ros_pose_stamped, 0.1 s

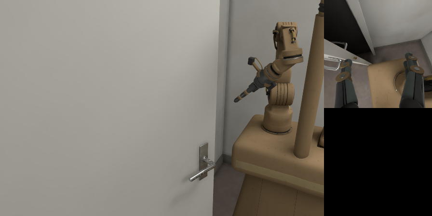R 163 112 1205, 66 -10 -75, -15 -99 0, 106, tips 0 -63 122, 10 62 123, -10 62 123. Camera -164 1233 1739, 47 -76 -46, -86 -51 -4
pose: {position: {x: 0.1628, y: 0.1116, z: 1.2053}, orientation: {x: 0.932, y: -0.072, z: 0.355, w: 0.027}}
gripper: {position: 0.1059}
thumb: {thumb_x: 0.0000, thumb_y: -0.0634, thumb_z: 0.1223}
index: {index_x: 0.0097, index_y: 0.0623, index_z: 0.1233}
middle: {middle_x: -0.0097, middle_y: 0.0623, middle_z: 0.1233}

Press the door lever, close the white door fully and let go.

idle: true
